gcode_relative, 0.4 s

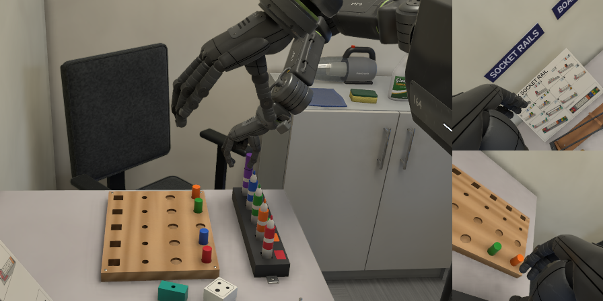R 395 -288 139, -2 -2 -100, 95 -30 -1, 28, tips 13 19 104, 20 60 106, 5 60 105, -8 34 55, -18 33 50. L 528 265 487, 0 0 -100, -100 0 0, 81, tips 13 10 103, 18 -89 104, 3 -90 105, -11 -90 102, -24 -88 86. Base. Camera 621 836 720, -15 -89 -43, -99 13 7

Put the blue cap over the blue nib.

T1 G91 G1 X46.4 Y71.1 Z-10.7 A0.4 B0.1 C10.6 S28.2
T2 G91 G1 X0.4 Y0.5 Z-0.2
